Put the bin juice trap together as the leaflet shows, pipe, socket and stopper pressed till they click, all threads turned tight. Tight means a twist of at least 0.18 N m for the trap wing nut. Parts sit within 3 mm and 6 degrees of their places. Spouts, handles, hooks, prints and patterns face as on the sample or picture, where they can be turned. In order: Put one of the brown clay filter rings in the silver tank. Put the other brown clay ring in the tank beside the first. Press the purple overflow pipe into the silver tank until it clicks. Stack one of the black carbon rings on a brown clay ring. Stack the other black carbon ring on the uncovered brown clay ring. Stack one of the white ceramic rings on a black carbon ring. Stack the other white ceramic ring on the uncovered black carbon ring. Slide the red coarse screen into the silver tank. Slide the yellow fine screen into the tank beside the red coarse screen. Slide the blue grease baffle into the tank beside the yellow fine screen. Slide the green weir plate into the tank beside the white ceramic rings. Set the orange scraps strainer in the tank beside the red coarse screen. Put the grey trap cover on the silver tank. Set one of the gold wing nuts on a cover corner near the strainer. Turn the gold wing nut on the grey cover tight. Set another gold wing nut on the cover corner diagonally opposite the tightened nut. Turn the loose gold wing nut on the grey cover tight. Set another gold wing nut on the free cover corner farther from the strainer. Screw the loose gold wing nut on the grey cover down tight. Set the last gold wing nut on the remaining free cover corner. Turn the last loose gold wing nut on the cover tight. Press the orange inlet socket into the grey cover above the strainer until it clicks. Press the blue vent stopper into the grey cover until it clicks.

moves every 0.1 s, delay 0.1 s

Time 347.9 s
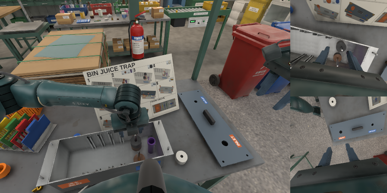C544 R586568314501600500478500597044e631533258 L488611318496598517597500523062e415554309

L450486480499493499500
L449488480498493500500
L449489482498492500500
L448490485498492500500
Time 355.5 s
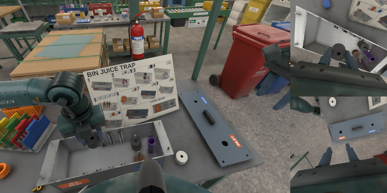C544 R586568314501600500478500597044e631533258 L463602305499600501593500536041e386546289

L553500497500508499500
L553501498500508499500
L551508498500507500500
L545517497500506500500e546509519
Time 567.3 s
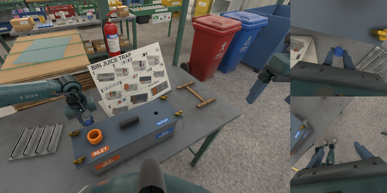C544 R586568314501600500600499496096e631535258 L440624341501600502411501455028e386548289

L516453500e505480507
L521456501
L530463502
L539472502500500500500
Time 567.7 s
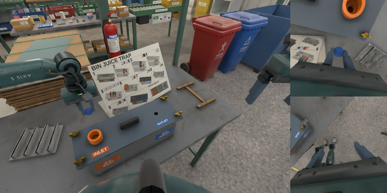C544 R586568314501600500600499496096e631535258 L445606341500600502411501455028e388541292

L545484502
L549492502
L551497503
L551500503e539498523
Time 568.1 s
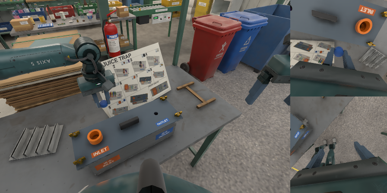C544 R586568314501600500600499496096e631535258 L465595341500600501411501455028e400538302

L551501502e540496520
Re500500500 L550500502e543498518
L550500502
L550502503
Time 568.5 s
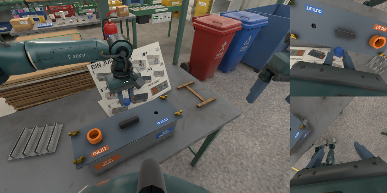C544 R586567314501600500600499496096e631535258 L488594341500600501411500455028e418536311

L549509502
L546513502
L536515501
L524513501
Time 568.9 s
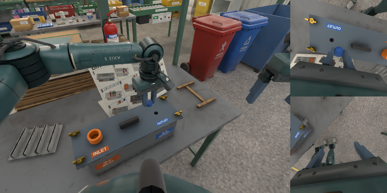C544 R586568314501600500600499496096e631535258 L509598342500600501411500455028e438539315

L512508501
hold
hold
hold
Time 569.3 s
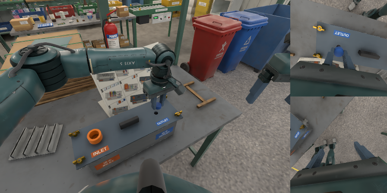C544 R586568314501600500600499496096e631535258 L516601342500600502411501455028e444541315

hold
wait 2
L499508501
L498515503
L498517503
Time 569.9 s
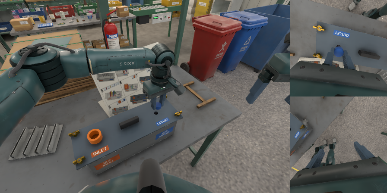C544 R586568314501600500600499496096e631535258 L515602342500600502411501455028e444542315

L498514502501500500500
L499511501
L500510500
L500509500
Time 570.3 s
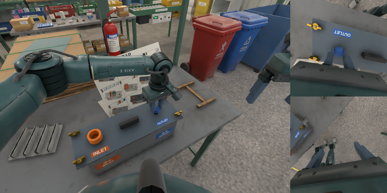C544 R586568314501600500600499496096e631535258 L515609343500600503411501455028e444545315

L500508500
hold
L500501500
L500500500
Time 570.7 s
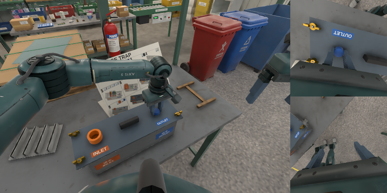C544 R586568314501600500600499496096e631535258 L515612343500600503411501455028e444546315

hold
L500501500
L500504500
L500508500
L500511500
L500515500
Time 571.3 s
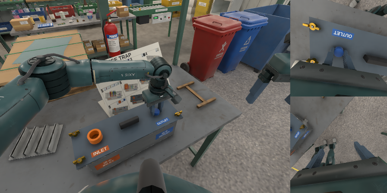C544 R586568314501600500600499496096e631535259 L515612344500600503411502455028e445547315

hold
L499515500
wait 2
L500510500
L500506500
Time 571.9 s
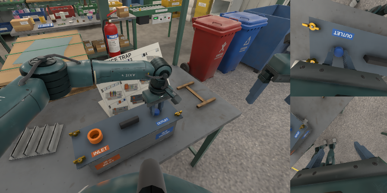C544 R586568314501600500600499496096e631535259 L515613344500600503411502455028e445547316

L500502500
L500499500
L500498500
hold
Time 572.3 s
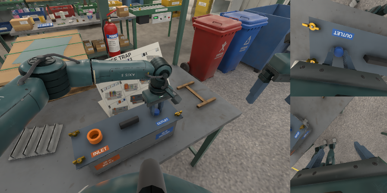C544 R586568314501600500600499496096e631535258 L515612344500600503411501455028e445547315

hold
L500498500500500500516
hold
hold
hold
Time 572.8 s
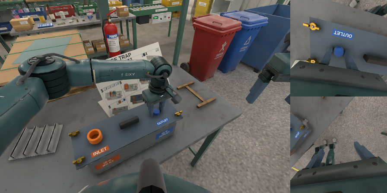C544 R586568314501600500600499496096e631535258 L515612344500600503411501455043e445546315

L500494499
L499482497
L499470493
L499461486
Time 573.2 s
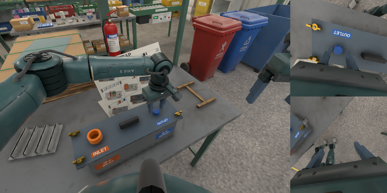C544 R586568314501600500600499496096e631535258 L515607343500600503411501455044e444545315

L498457481
L497457478
L498463480
L499472485
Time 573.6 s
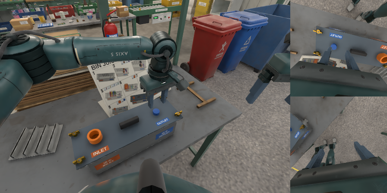C544 R586568314501600500600499496096e631535258 L513589334500600503411502455044e440535315

L499483491
hold
hold
hold
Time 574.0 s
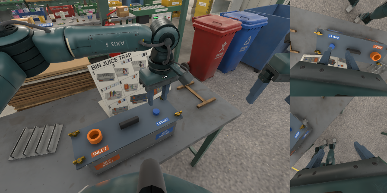C544 R586568314501600500600499496096e631535258 L513583331500600503411501455044e438531315

hold
hold
hold
L500500500
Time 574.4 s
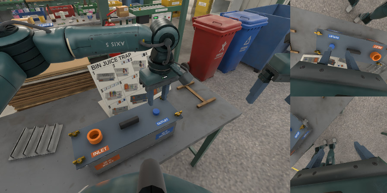C544 R586568314501600500600499496096e631535258 L513583331500600503411501455044e438531315

hold
hold
hold
hold
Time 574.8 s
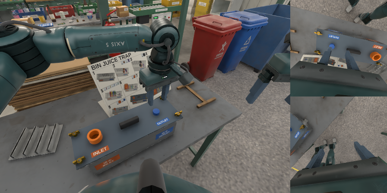C544 R586568314501600500600499496096e631535258 L513583331500600503411501455044e438531315

done
